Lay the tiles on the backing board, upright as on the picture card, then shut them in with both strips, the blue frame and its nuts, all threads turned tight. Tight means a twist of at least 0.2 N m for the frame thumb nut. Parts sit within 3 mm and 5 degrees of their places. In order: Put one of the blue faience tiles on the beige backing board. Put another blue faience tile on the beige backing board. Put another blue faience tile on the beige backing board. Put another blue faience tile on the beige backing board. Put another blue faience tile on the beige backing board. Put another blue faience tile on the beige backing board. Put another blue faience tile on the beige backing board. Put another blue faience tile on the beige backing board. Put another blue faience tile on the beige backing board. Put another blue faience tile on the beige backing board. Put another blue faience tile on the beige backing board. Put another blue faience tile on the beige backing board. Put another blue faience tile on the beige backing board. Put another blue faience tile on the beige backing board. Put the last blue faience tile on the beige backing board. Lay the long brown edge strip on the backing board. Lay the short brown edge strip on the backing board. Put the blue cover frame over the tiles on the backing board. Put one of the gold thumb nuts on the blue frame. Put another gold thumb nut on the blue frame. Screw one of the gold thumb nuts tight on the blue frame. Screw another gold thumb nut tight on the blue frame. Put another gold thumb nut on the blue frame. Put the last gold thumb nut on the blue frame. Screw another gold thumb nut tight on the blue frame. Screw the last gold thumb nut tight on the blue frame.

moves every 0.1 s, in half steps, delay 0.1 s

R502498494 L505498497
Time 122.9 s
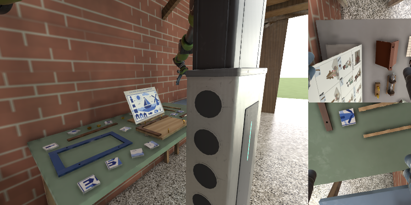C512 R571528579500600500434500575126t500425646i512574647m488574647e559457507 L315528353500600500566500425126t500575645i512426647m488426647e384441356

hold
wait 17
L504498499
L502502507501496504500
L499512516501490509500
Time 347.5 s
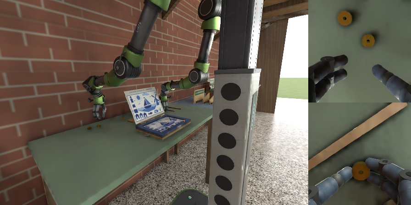C512 R521587567501600500534499406017t500482645i512517646m488517646e574508482 L405571479500600491515508598036t500527645i512474646m488474646e469494415

L472506514511412506500
L477512511511426506500
L483520507511444506500
L490530505507468504500
L497540501503484503500
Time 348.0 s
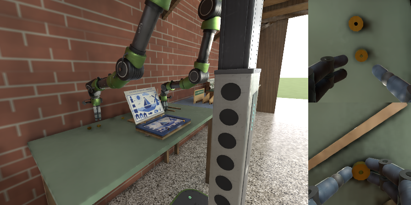C512 R521587567501600500534499406017t500482645i512517646m488517646e574508482 L399574482501600499457501590036t500527645i512474646m488474646e472496415

L500534500
L501524498
L501510498
hold
hold
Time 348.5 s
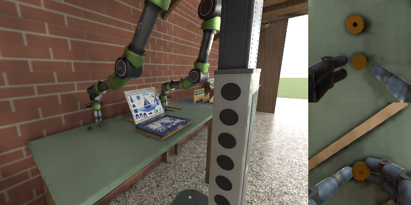C512 R521587567501600500534499406017t500482645i512517646m488517646e574508482 L399580483500600500453500588036t500527645i512474646m488474646e470494416

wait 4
L503496499
hold
hold
hold
L501504498
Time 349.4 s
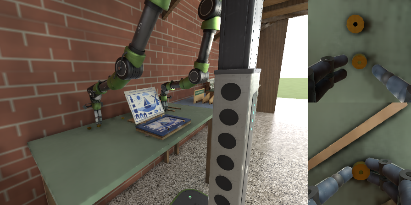C512 R521587567501600500534499406017t500482645i512517646m488517646e574508482 L399580483500600500453500588036t500527645i512474646m488474646e471494416

L503510499
L503522499
L502530501
L503528499
L503520499
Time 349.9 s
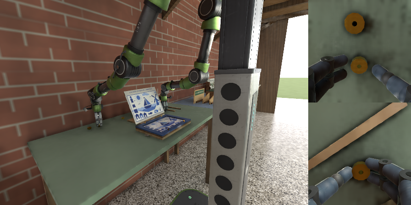C512 R521587567501600500534500406017t500482645i512517646m488517646e574508482 L399585483500600500453500588036t500527645i512474646m488474646e469493418

hold
hold
hold
Lt500495500i500505500m500504500
hold
L501498498t500495500m500504500
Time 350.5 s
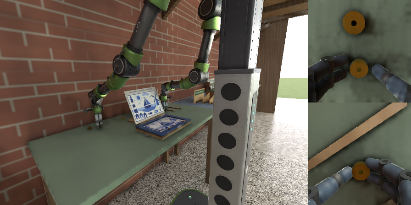C512 R521587567501600500534500406017t500482645i512517646m488517646e574508482 L399587483500600500453500588035t500527645i512475647m488475646e468492419

Lt500495500i500505500m500504500
Lt500495500i500504500m500504500
Lm500504500
Lt500497499m500502500
Lt500492497i500506498m500506498
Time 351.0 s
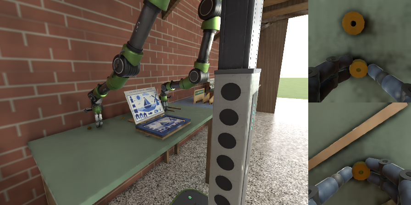C512 R521587567501600500534499406017t500482645i512517646m488517646e574508482 L399587483500600500453500588021t500519646i512482647m488481646e467491419

Lt500487495i500510497m500509497
Lt500489496m500508497
Lm500508498
Lt500492497
Lm500507498
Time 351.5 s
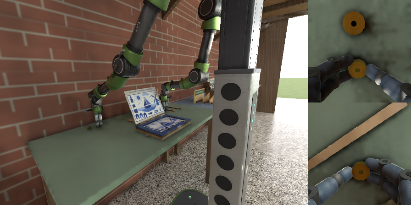C512 R521587567501600500534499406017t500482645i512517646m488517646e574508482 L399587483500600500453500588017t500516644i512483646m488483646e467491419

Lt500493498i500508497m500506498
hold
Lt500494498i500507498m500505498
Li500506498
Lt500494498m500504499
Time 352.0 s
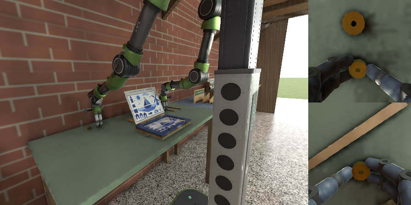C512 R521587567501600500534499406017t500482645i512517646m488517646e574508482 L399587483500600500453500588017t500517645i512483646m488483646e467491419

R500494500 L503494499e497492503
R500482500e496482505 L503480499e497478503
R501464498e496464505 L503462499t500495498e497462503
R503446499e499452502 L501446496e500452500
R503436497e499450502 L503436497e503452497
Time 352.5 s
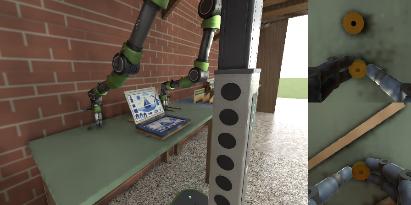C512 R521584568501600500534499406017t500482645i512517646m488517646e574505482 L399584483500600500453500588017t500517645i512483646m488483646e468489419

R503440499e499450502 L503440497e501452498
R501446498e497450503 L503446499e497450501
R501452498e496450505 L501452498e494448504
R500460500e496450507 L501458498e491442508
R501474498e496460507 L501474498e488450511
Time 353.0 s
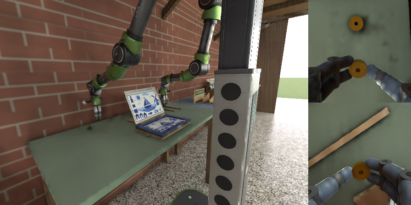C512 R521571567501600500534500406017t500482645i512517646m488517646e574494481 L399571483500600500453500588017t500517645i512483646m488483646e468478418

R503488499
hold
hold
hold
R501498498
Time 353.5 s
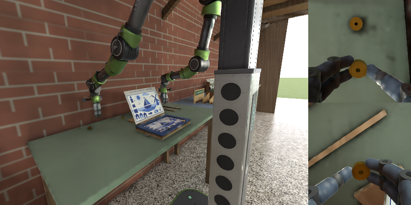C512 R521568568501600500534499406017t500482645i512517646m488517646e574489482 L399568483500600500453500588017t500517645i512483646m488483646e467472419

L503496497
R503498499 L504496493
R504498499 L509496486
R511498491 L522498472500502500500
R520500479 L539500458500504500500
R531500460 L564500443500508500500t500494498i500507498m500505498
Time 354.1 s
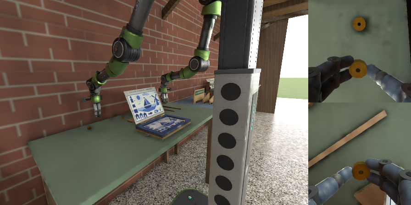C512 R522568567501600500534499406017t500482645i512517646m488517646e575489481 L400568481500600500453500588017t500517645i512483646m488483646e470475416

R536500443 L584500433500510500500
R540502427 L598502428500512500500
R540502419 L607502429500512500500
R542504407 L610502436500512500500
R540502393 L614504446500514500500
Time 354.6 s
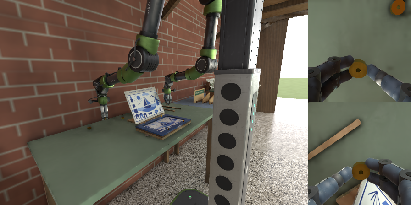C512 R530569554501600500534500406017t500482645i512517646m488517646e583491469 L419569466499600500460500592017t500517645i512483646m488483646e491488399

R539504374 L613504458501514498500
R537502359 L613504471501514498500
R538504338498498499500 L614502488501512498500
R538502325498496499500 L614504501500512500500
R537502329497486501500 L606504513500512500500
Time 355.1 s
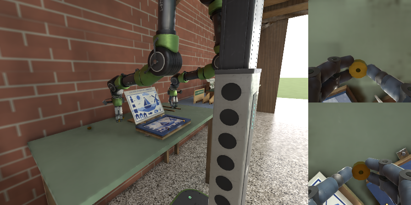C512 R538569525501600500534500406017t500482645i512517646m488517646e602489449 L445569458499600500470500595017t500517645i512483646m488483646e511491384

R531502346499476502500 L592502521500512500500
R527504357497468501500 L584502526501510498500
R524504369497452501500 L581502530501508498500
R520502378497436501500 L582504532501508498500
R517502394498424499500 L579502535501510498500
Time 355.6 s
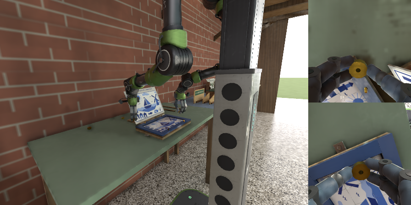C512 R545570489501600500553500415017t500482645i512517646m488517646e630479453 L466570462499600500478500598017t500517645i512483646m488483646e516491376

R511502417498418499500 L572502537500508500500
R506504445496424499500 L556504534500506500500
R501506471496440501500 L535510527501504498500
R498510487497462501500 L518514517
R497516495499480502500 L508516507
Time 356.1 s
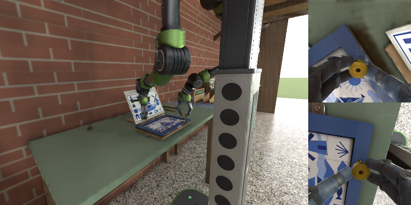C512 R548571472501600500592499461017t500482645i512517646m488517646e640474464 L482572471499600500484500599017t500517645i512483646m488483646e514491377

R497518497 L504514501
R499514497 L500510500
hold
hold
hold
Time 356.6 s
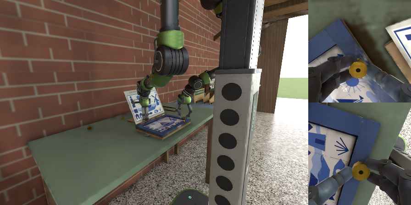C512 R548574472501600500594499466017t500482645i512517646m488517646e639475463 L482575471500600500484500599017t500517645i512483646m488483646e514491377

hold
hold
R498500499
L498500499
hold
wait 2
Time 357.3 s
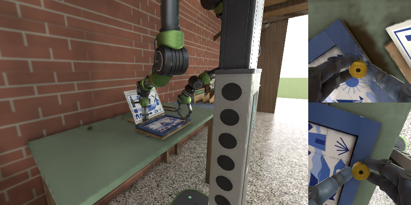C512 R547574472501600500594499466017t500482645i512517646m488517646e638475463 L482575471500600500484500599017t500517645i512483646m488483646e514491378

R501502498 L501502498
R501504498500502500500 L501504498
R499506497 L501506498
R499506497 L501506498
R501506498 L501506498
R501506498 L502506501
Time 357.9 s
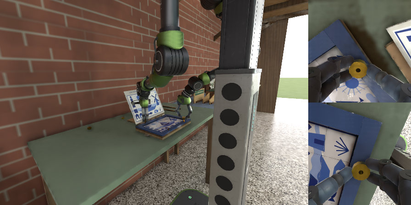C512 R547575472501600499594499465017t500482645i512517646m488517646e638476464 L482576471500600500484500599017t500517645i512483646m488483646e514491378

R503506499 L500504500
R502506501 L498502499
R500504500
R498502499 L499500496
R497502497 L501500496
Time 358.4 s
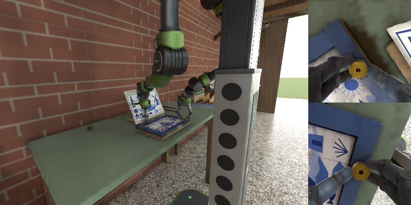C512 R548576472501600500594499465017t500482645i512517646m488517646e637476463 L482577471500600500484500599017t500517645i512483646m488483646e513491378

L503500497
R501500496 L503502499
L500504500
R503502499 L500508500
R500504500 L501508498
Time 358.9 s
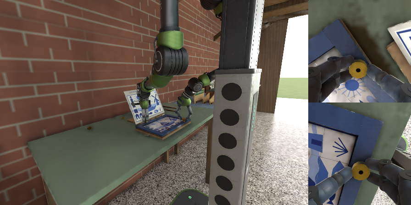C512 R547577472501600500594499465017t500482645i512517646m488517646e637476464 L482577471500600500484500599017t500517645i512483646m488483646e513491378

R500508500 L501506498
R501508498500504500500 L501502498500502500500
R501506498500522500500 L501502498500520500500t500494499i500507497
R503502499500542500500 L501502496500540500500
R500502500500556500500 L503502499500556500500i500507497
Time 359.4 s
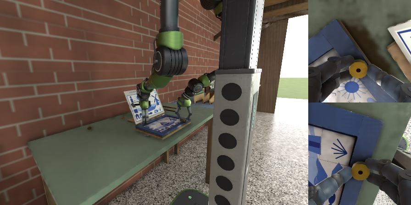C512 R547578472501600499592499461017t500482645i512516646m488516646e636477465 L482578471500600500488500599017t500518645i512484646m488484645e513491379

R500502500500560500500 L503502499500560500500t500493498
R500502500503578499500 L501502498500578500500
R500502500503602499500 L501502496500602500500t500494498i500506498m500503499
R502502501503622499500 L501502496500622500500t500495498
R502502501503632499500 L503502499501632498500
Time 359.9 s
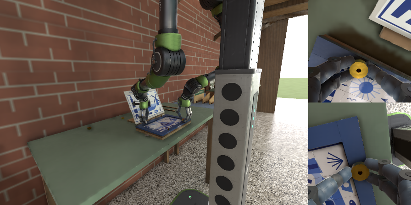C512 R548579472501600499558499418017t500481645i512515646m488516646e630480476 L482579471499600500542501591017t500518645i512484645m488484645e511491384

R503500499503634499500 L501500498499634497500t500494498
R503500499501634498500 L501500496499634497500t500493498i500507498m500504499
R503500499501634496500t500508498i500494498m500494498 L501500496498634499500t500491498i500508498m500505499
R503500499501634496500 L501500496498634499500t500491497i500508497
R503500499501634496500 L501500496496634499500
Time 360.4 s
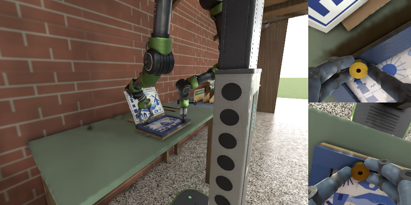C512 R548579472499600499458499409017t500482645i512515645m488516646e617486471 L482579471499600501600501508017t500518645i512484646m488484645e503490398

R503500497501634498500 L499500497496634499500t500493497
R503502497501634498500 L499500497498634499500t500494498i500507498m500504499
R503500497499634497500t500506498i500496498m500495498 L499500497498634499500
R503500497499634497500m500496498 L499500497497634501500t500493498
R501500496499632497500 L499500497497634501500t500492498m500504499
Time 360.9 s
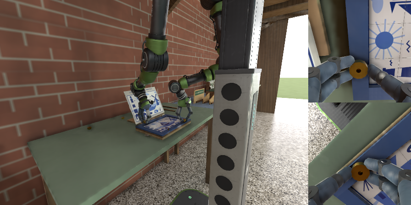C512 R548579472500600500400500493017t500482645i512515645m488516646e609488463 L482579471500600501556501417017t500518645i512484645m488484646e501487411

R501500496501632498500i500496499 L499500497497634501500
R501500496501632498500t500508497i500494498m500494498 L498500499499634502500
R501500496501632498500t500509497i500493498m500492498 L500500500499634502500
R501500496500632500500 L500500500501636503500t500494498i500506498m500503499
R501500496500632500500t500509497 L500500500501636503500
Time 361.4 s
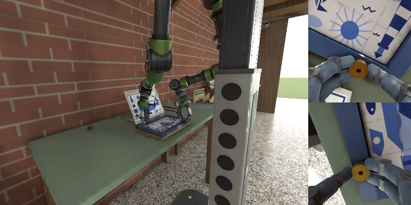C512 R548579472501600500445501584017t500482645i512516645m488516645e610488454 L482579471501600500456501410017t500518645i512484646m488484646e506488409

R501500496500632500500m500492497 L500500500501636503500t500495498i500505498m500502499
R501500498502632501500 L500500500501634503500i500505499
R501500498502632501500t500508497 L500500500501634503500
R501500498502632501500i500493498m500493498 L500500500501634503500t500493498i500506498m500503499
R501500498502632501500t500507498 L503500499501634503500t500491497i500507497m500504499
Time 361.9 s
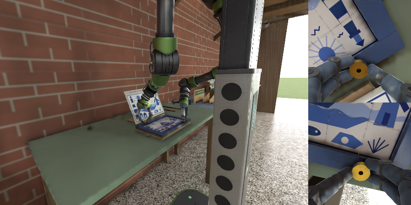C512 R548579471501600499546500589016t500483645i512516645m488516645e617483442 L482579471501600499400501495017t500518645i512484646m488484645e510491393

R501500498502616501500 L503500499504618501500
R501500498502590501500 L500500500504592501500i500507498
R503500499502568501500 L500500500504570501500
R503500499502558501500 L501500498502560501500
R503500499502554501500i500494498m500494498 L501500498502554501500
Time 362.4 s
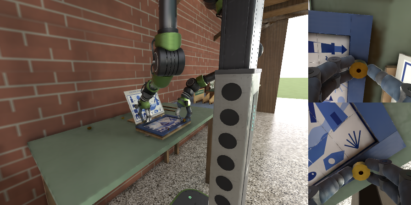C512 R547579472501600499597499524017t500482645i512516645m488516646e629478442 L482579471500600499430501572017t500518645i512484646m488484645e512491381

R501500498504536501500t500506498i500495499m500495499 L501500498502538501500
Ri500496499m500496499
R501500498502504501500t500505498
Lt500492498i500506498
Ri500496499 Lt500493498
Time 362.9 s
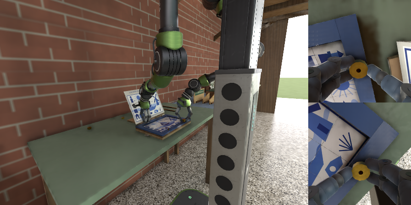C512 R547579472500600499600500498017t500482645i512516646m488516646e634477450 L482579471499600500451500587017t500518645i512484646m488484645e513491379

Rt500504499i500497499m500497499 Lt500494498i500505498m500503499
Rt500501500i500499500m500499500 Lt500498499i500502499m500501500
Rt500499500i500501500m500501500 Lt500501500i500499500m500499500
Rt500498500i500502500m500502500 Lt500502500i500498500m500498500
Rt500497500i500503500m500503500 Lt500503500i500497500m500497500
R501500498t500496500i500504500m500505500 L500500500t500504500i500496500m500495500
Rt500495500i500506500m500505500 Lt500505500i500494501m500494501
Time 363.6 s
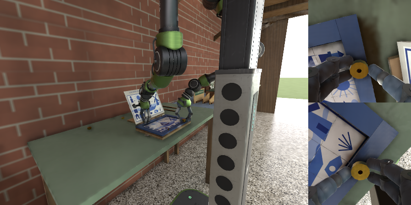C512 R547579472500600499600500498023t500479645i512519646m488519646e634477450 L482579471500600500451500587022t500521645i512482646m488482646e513491379

Rm500505500
hold
Li500498500
Lm500499500
hold
R500500500500498500500 L501498498500498500500
R501500498501482498500 L501498498500482500500
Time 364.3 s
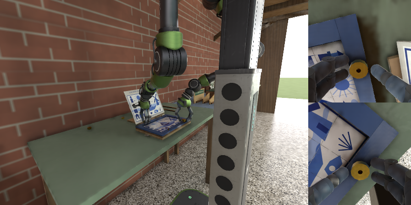C512 R547579471500600499600500499032t500475645i512524646m488524646e634476450 L482579471500600500451500587032t500525645i512476646m488476646e513491379

R503498499501462498500 L501498498500464500500
R501496498500448500500 L501496498500450500500
R498494499499444502500 L498496499500444500500
R496494499499436502500 L498496499500436500500
R499496497499412502500 L498496499500412500500
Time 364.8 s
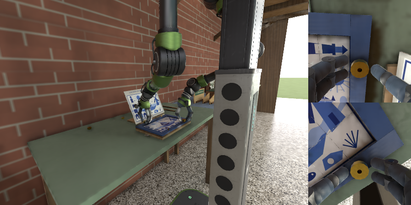C512 R548578471501600500595499531033t500475645i512525646m488524646e630477442 L482578471500600500426500567033t500525645i512476646m488476646e512491380

R500496500497386501500 L501496498500388500500
R501496498497372501500 L500496500500372500500
R500498500498368499500 L500498500499366502500
R502500501498368499500 L500498500497366501500
R502500501499366497500 L501498498498366499500
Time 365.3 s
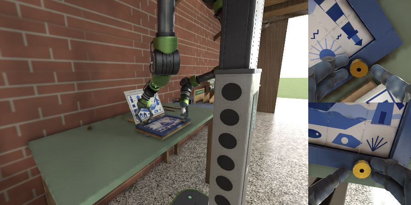C512 R548577471499600500533500595033t500475645i512525646m488524646e618483442 L482578471500600501402500481033t500525645i512476646m488476646e510491392

R502500501499366497500 L501498498498368499500
R503500499499366497500 L503498497498368499500
R503498499501368498500 L503498497499366497500
R503498499501368498500 L503498497499366497500
R500498500501368498500 L501498496499366497500
